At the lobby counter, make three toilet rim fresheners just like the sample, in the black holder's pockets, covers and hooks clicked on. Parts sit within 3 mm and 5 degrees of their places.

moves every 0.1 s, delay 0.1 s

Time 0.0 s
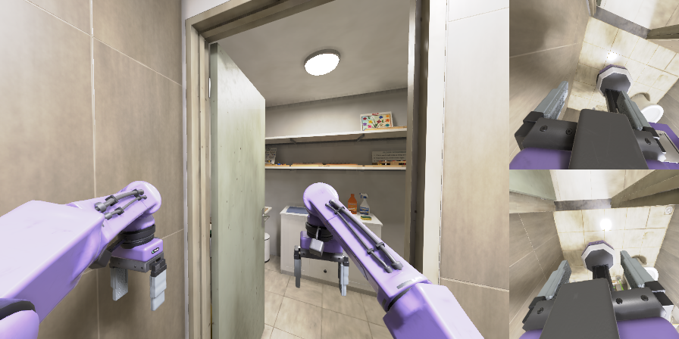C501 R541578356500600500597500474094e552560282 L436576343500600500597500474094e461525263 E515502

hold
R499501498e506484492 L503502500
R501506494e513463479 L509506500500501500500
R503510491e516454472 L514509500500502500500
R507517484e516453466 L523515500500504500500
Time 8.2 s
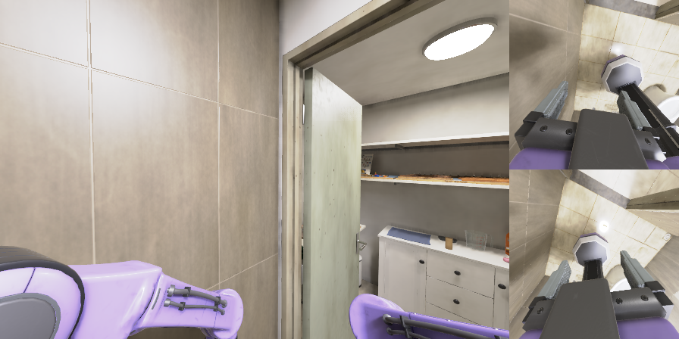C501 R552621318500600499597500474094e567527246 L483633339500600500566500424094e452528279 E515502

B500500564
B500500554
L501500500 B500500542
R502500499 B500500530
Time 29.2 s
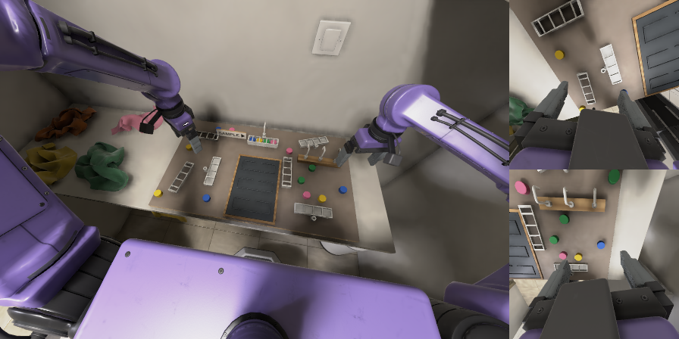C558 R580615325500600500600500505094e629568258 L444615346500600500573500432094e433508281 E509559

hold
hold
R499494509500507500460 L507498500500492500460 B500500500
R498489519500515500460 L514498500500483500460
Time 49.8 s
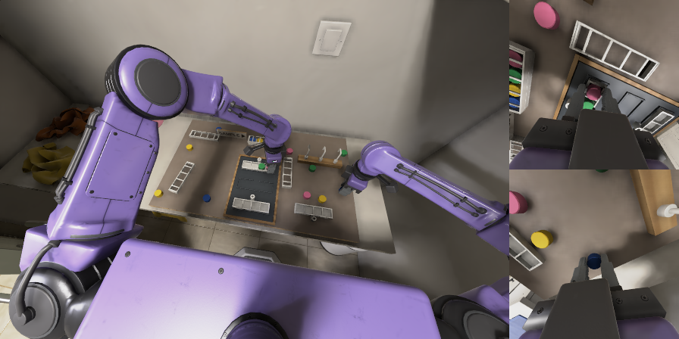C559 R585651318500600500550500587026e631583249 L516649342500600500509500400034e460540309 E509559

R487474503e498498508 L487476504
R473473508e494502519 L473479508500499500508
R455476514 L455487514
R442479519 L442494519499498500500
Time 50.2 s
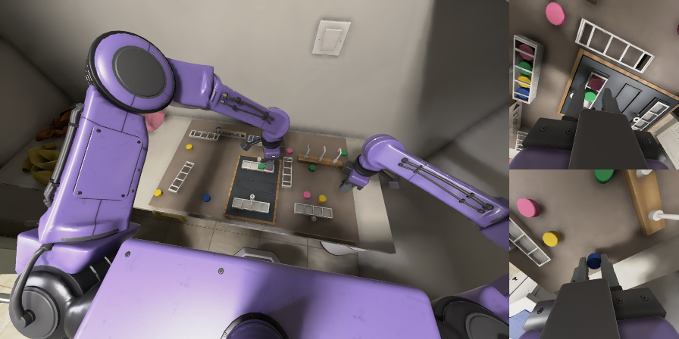C558 R582644319500600500550500587026e630582251 L512642343500600501509501400034e456535308 E509559

R433487521 L434499521499498500500e452495503
R429493522e466505558 L431500522e450498501
R427498521e459506557 L430500521500498500500e450500499
R426499521e454505554 L431500521500498500500e453502496
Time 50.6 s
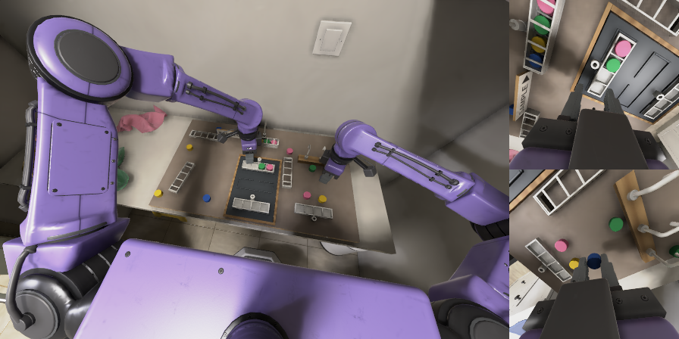C559 R561639325500600500550500587026e623583268 L492641349500600500511500401042e441533308 E509559

R427500521e449503551 L431500521500498500500e455503495
R427500522e445502546 L431500522500498501500e457506494
R427500523501500500500e440501542 L431500522500498501500
R426500522e436501537 L431500522500498501500
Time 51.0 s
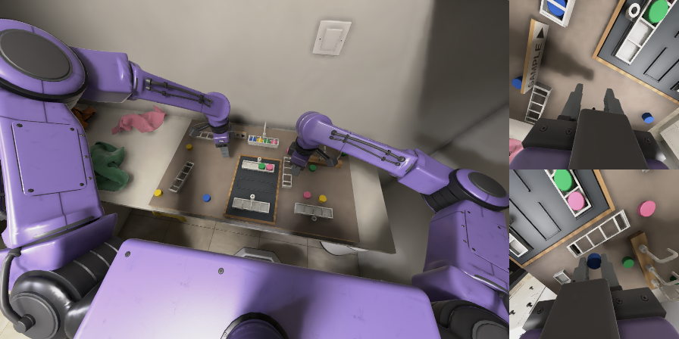C559 R536639333500600499550501587026e606584286 L468641357501600500513500401042e424534307 E509559

R426500522e434499531 L431500521500498500500
R428500522e431501525 L432501521500498500500
R435500520e435501518 L440503519500498500500
R444501517 L449505516500498501500
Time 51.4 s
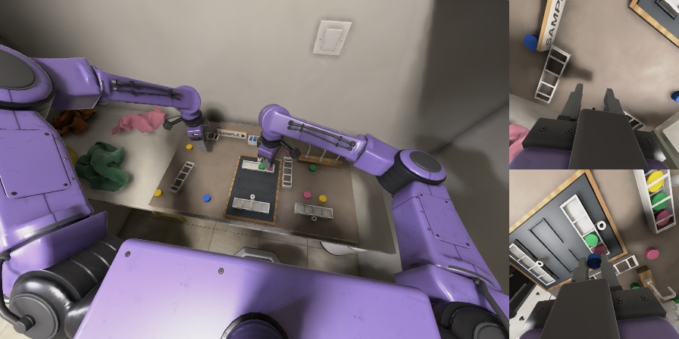C559 R511639340501600499550500587026e583584298 L445641364501600500516500401042e411538304 E509559

R459505512 L463508512
R472508509 L474509508
R484509506 L485508505
R492507504 L492505503
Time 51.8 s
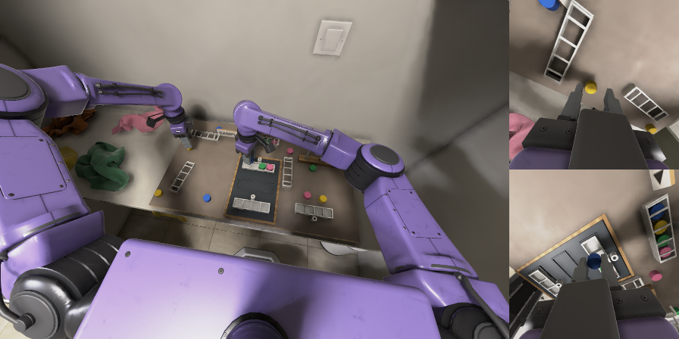C559 R495640345501600499550500587026e566584301 L430643369500600499517499402042e405542303 E509559

hold
R499501501 L499500500
hold
hold
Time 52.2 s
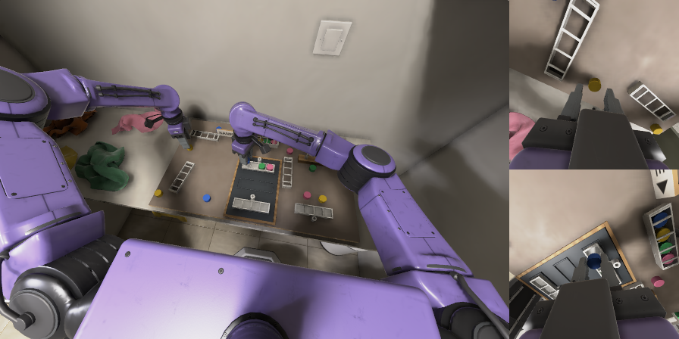C559 R492642346500600500550500587026e563584301 L427645370500600500517500402042e404543303 E509559

hold
R500508500 L501507499
R499515500e497511498 L501513499
R499519500 L501517499
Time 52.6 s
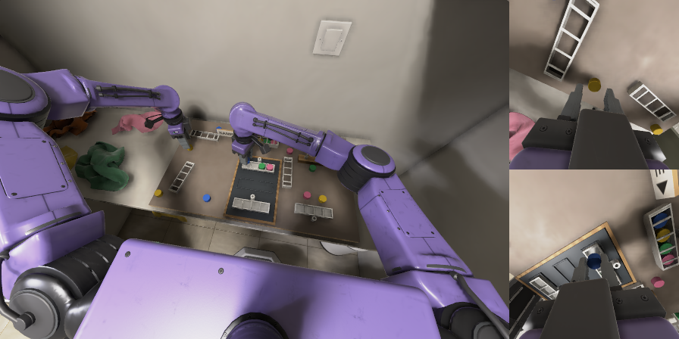C558 R492643346500600500550500587026e563585301 L427646370500600500517500402042e404543304 E509559

R499517500 L500516500
R500512500 L500511500
R500508499500500500508 L500507500500500500481
R499506500 L500503500
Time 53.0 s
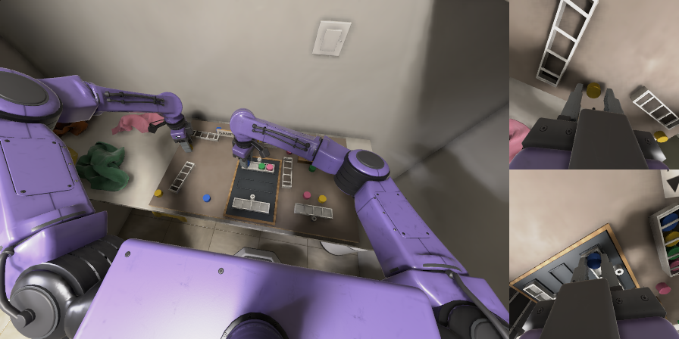C558 R492648346500600500550500587026e562588300 L427651369500600500517500402039e405546306 E509559

hold
hold
R500498500 L499501500
R500490500 L499493500
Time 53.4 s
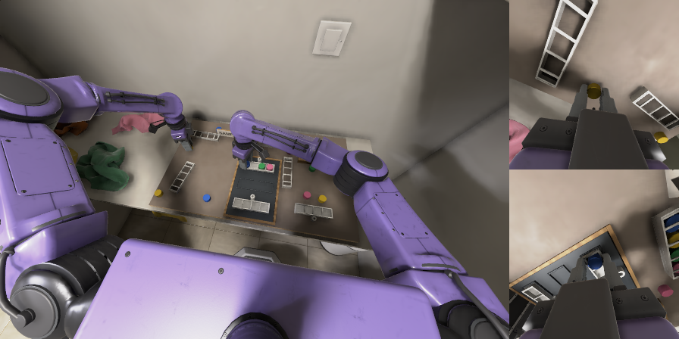C558 R492649346500600500550500587034e562589300 L427651369500600500517500402026e405546306 E509559

R502481500500501500500 L501483500
R514477500500507500500e516489502 L511476497
R528479498500514500508e530489500 L524474491
R548487497500524500500e545493497 L541476485500500500500
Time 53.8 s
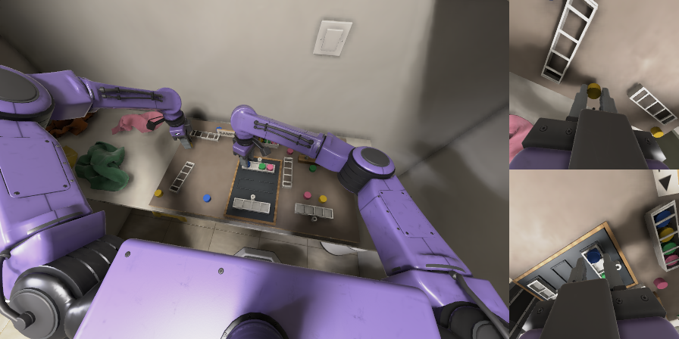C559 R494643346500600500553500585034e564586300 L429646369500600500517500402026e406543304 E509559

R561494496500530500500e556492492 L553477482
R570499496500535500500e561494487 L560485480
R572500496499537500500e561492482 L564492478
R573500496499538500500e560492477 L565499477
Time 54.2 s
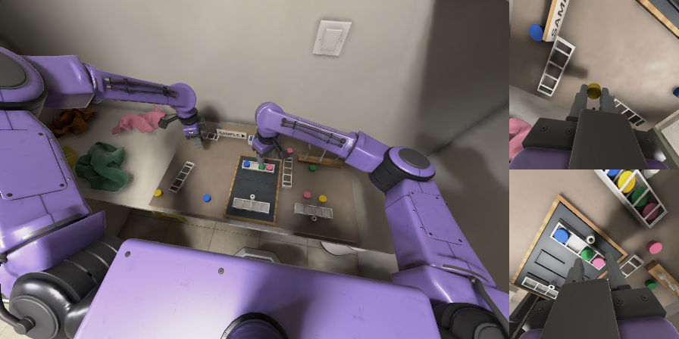C559 R514641345500600501579499561042e581583299 L446639363500600500518500402026e411536303 E509559

R573500496499537500500e556491474 L566500477
R573500495500537500500e552493471 L565500477
R572501495499537500500e547494469 L566499477
R565503496499533500500 L566500476e541496505
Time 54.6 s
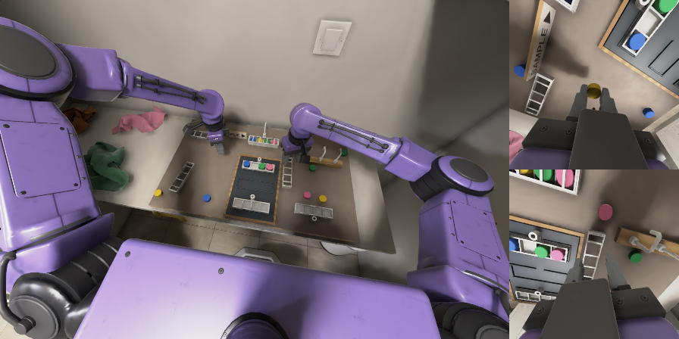C559 R539641343500600501598500521042e601581290 L469639355500600500518500402026e424532305 E509559

R554506497499528500500 L565500477e542499503
R539508498500520499500 L558501480e538501502
R527509498500514499500 L549502483e534501501
R516508499500509499500 L536506487e526503502
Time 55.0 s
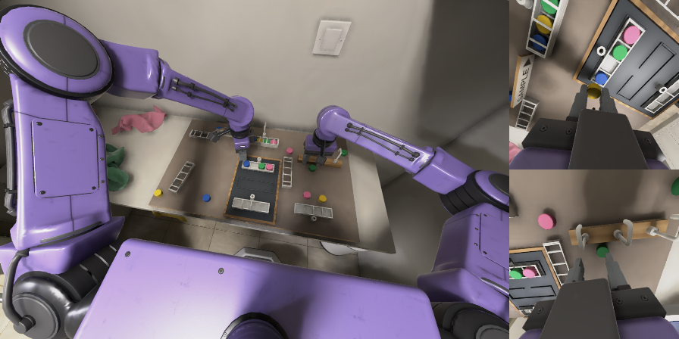C559 R556643343500600500599500489042e612580281 L490639348499600500518500402026e438530307 E509559

R509506499 L525508491e520505502
R504503500500502500500 L515508495e512505502
L509505497
hold
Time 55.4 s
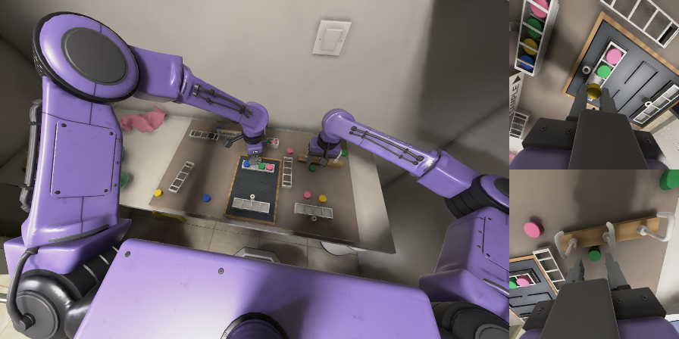C559 R560645342500600500599500483042e614581279 L499641345500600500518500402026e446532308 E509559

hold
hold
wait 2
R500506500 L500508500
R500512500 L501516499
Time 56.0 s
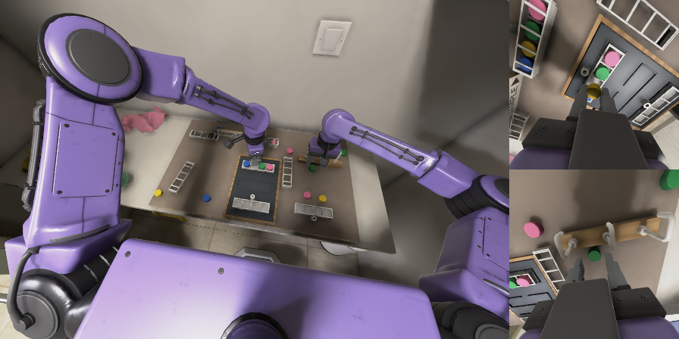C559 R560645342500600500599500483042e615581279 L500641344500600500517500402026e447532308 E509559

R500517500 L501520499
R500516501 L501517500
R500512500 L501512500
R500507500500500500481 L500508500500500500510
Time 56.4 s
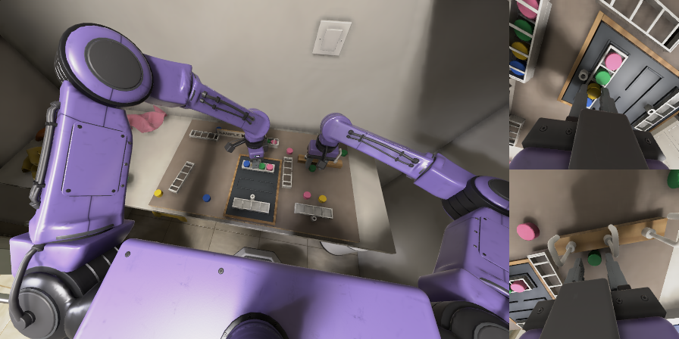C559 R560649342500600500599500483042e614582279 L500646344500600500518500402026e449535309 E509559

L500503500500500500508
hold
R500501500 L500500500
hold
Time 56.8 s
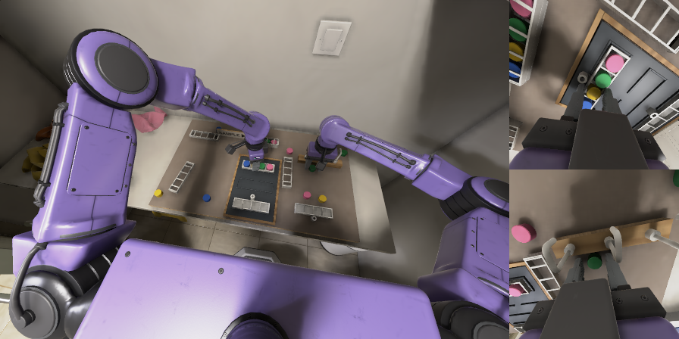C559 R560651342500600500599500483042e614583279 L500649344500600500517500402036e450536310 E509559

hold
R500499499 L500498500
R500491499 L500490500
R499481498 L498481501
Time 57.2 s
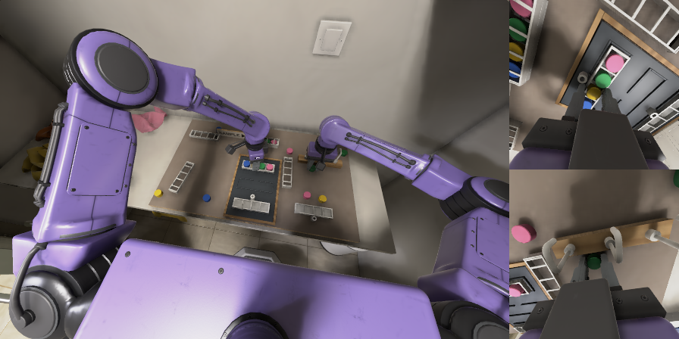C559 R560651342500600500599500483026e614583279 L500649344500600500517500402034e450536310 E509559

R489474493500495500500 L488477508501502500500
R477473484500489500500 L476479516500504500517
R460476473500480500500e495493506 L460487529500507500500
R449479466500475500500e490496510 L448494538500509500500
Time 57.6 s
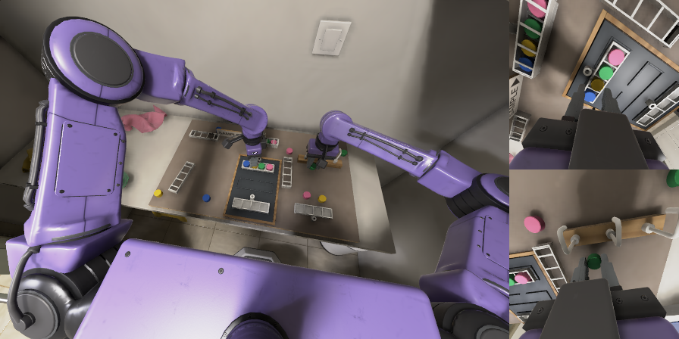C558 R557644340500600500599500488026e614579280 L497642347500600500516500401045e445533308 E509559

R441486461499471500500e485499514 L440499544500511500500e456516508
R438493458499469500500e480500519 L439500545500511500500e457520507
R437498456499468500500e474502522 L438501545500511500500
R437500455500468500500e470504523 L438500545500511500500
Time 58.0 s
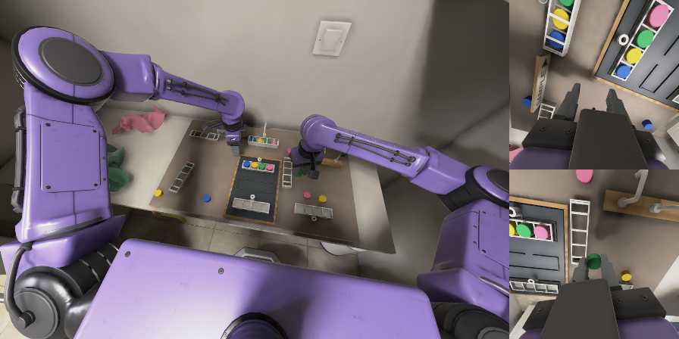C559 R542639330500600500599500515026e610579284 L481641358500600500505500400051e432537311 E509559

R437500455500468500500e463504525 L438500545501511500500
R437500456500468500500e458506525 L439500544501511501500
R443501460499471501500 L445502539501510501500
R452502466499475501500 L454503534500509501500
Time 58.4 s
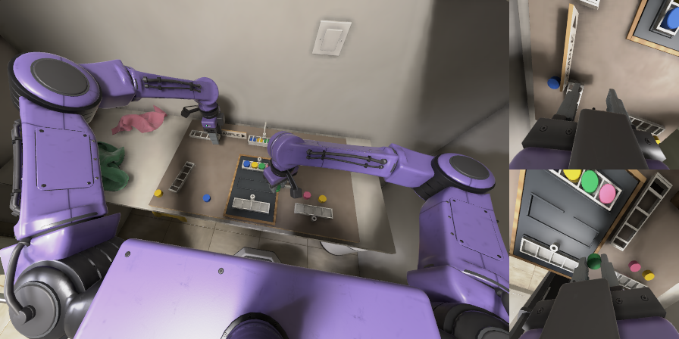C559 R520638314501600500586499551026e598579292 L460641374501600500492500400051e420545312 E509559

R465505475500482501500 L467506525500507500500
R476508483500487500500e477508508 L478508518
R486508490500493500500e486509504 L487508510501502500500
R492506494500496500500 L493506506
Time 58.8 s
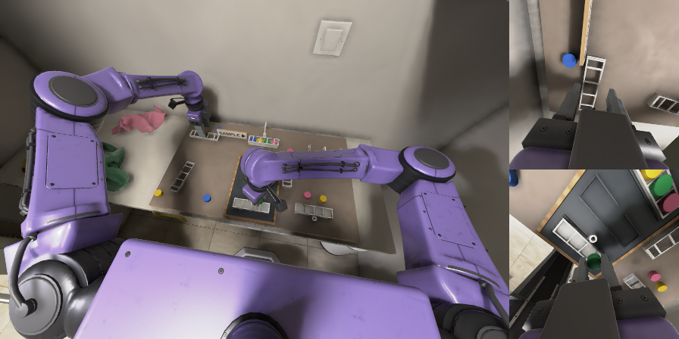C559 R503640302500600500567500574026e587581297 L444643385500600499481499402051e418553314 E509559

R496503497 L497503503
hold
R500500500
hold
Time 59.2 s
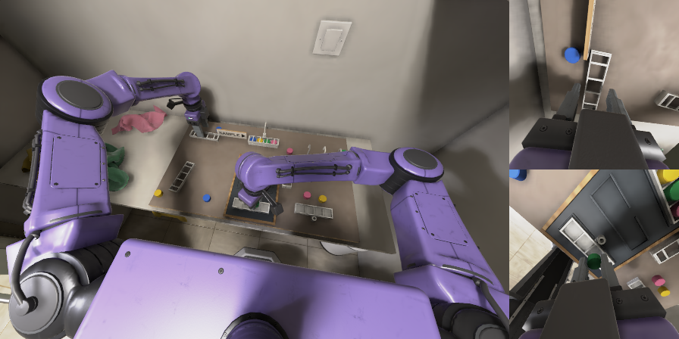C559 R501642301500600500564500577026e584583298 L442644387500600500481500402051e418555314 E509559

L500500500500501500500
hold
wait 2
R500508500 L500507500
R501515501 L499513500500501500500
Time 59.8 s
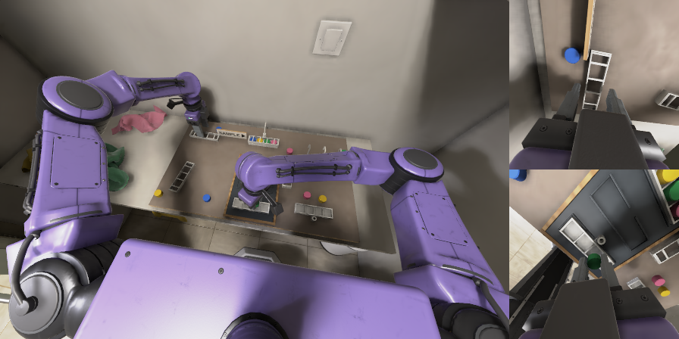C559 R501642301500600500564500577026e584583298 L442644387500600500480500402051e418555314 E509559

R501519501 L499518499
R500517500 L500516500
R500512500e502512497 L500512500
R500508499500500501510e500508498 L500507500500500500479
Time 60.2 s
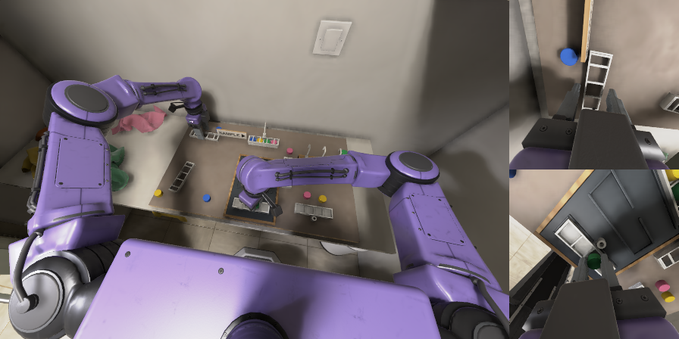C559 R501647301501600500564500576026e584586297 L442649387500600500479500402051e418557315 E509559

R500504500500500500508e501505499
Re500502500
hold
R500498500 L500500500500500500494
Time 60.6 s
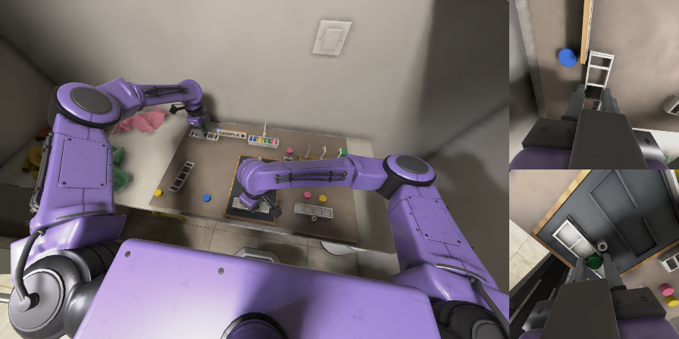C558 R501649301500600500564500577034e584588297 L441651387500600500479500402035e419558316 E509559

R500490500 L500492500
R502481500 L502482498
R511477502500503501500 L512474493
R524479504500507501508e524486493 L525473484
